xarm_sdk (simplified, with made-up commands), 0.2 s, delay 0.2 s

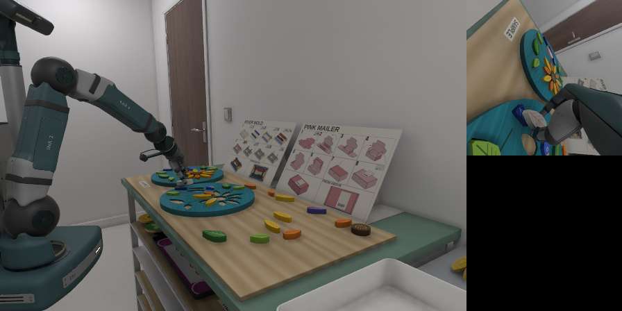R 358 452 70, 41 -4 -91, 7 100 -1, 15, tips 15 24 125, 16 64 126, 7 45 66. Base. Camera 551 -696 362, -1 98 -17, 100 0 -3
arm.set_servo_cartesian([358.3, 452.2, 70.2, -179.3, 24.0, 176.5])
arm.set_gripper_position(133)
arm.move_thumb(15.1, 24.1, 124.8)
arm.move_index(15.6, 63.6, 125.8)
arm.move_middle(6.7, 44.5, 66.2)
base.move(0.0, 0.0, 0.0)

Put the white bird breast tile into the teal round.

arm.set_servo_cartesian([403.0, 426.1, 61.5, -179.2, 23.6, 170.7])
arm.set_gripper_position(0)
arm.move_thumb(15.3, 29.9, 123.8)
arm.move_index(15.9, 59.0, 124.4)
arm.move_middle(6.7, 44.5, 66.0)
